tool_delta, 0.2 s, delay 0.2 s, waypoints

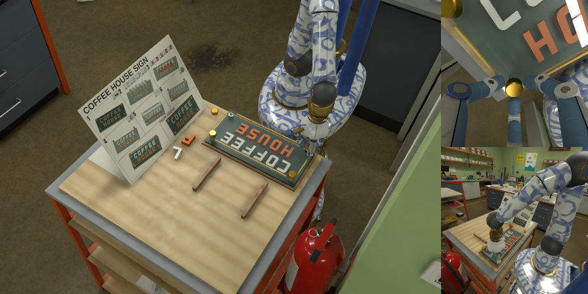R 302 1142 898, 0 100 1, 12 -1 99, 30, tips 0 -23 146, 20 11 146, -20 11 146. Base. Camera 1209, 1 79 62, 100 -1 0

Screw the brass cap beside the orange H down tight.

R500500500500500528477t500507500i494497500m506497500 B500501500
